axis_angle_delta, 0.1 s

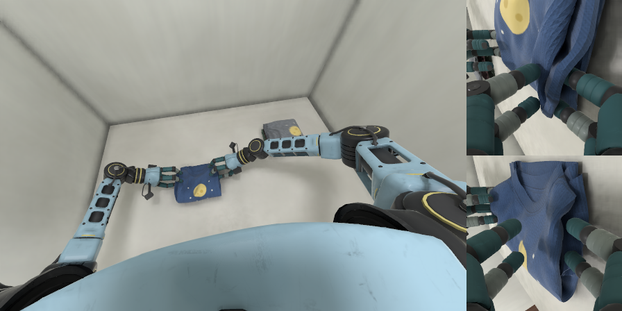R 409 9 850, -1 82 -58, 0 -58 -82, 40, tips 18 -28 131, 19 28 131, -19 28 131, -19 -29 131. L 407 167 851, 0 -82 -57, 0 57 -82, 11, tips 18 16 129, 19 -11 128, -19 -12 128, -19 11 128. Base. Camera 119 -12 1480, 49 -10 -87, -19 -98 0

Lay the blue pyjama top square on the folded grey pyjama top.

right position: 0.0 -0.4 -0.1; gripper: 4.0; thumb: 0.0 0.0 0.1; index: 0.0 0.0 0.0; middle: 0.0 0.0 0.0; ring: 0.0 -0.1 0.0
left position: 0.0 0.2 0.0; gripper: 1.3; thumb: 0.0 0.0 0.0; index: 0.0 -0.2 0.0; middle: 0.0 -0.3 0.2; ring: 0.0 0.2 0.0
